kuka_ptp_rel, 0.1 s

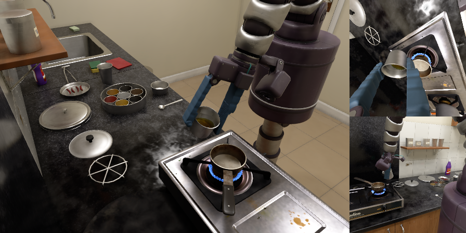R joints -18 12 -10 27 18 6 -52, 579 187 1062, 36 -1 -93, -87 37 -34, 73. Torso joints 351. Camera 955 582 1485, -43 -69 -59, -85 53 0

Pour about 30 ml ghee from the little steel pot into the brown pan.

PTP_REL {A1 0.03, A2 0.00, A3 0.04, A4 0.01, A5 -0.05, A6 -0.02, A7 -0.05}
GRIP(63.2)
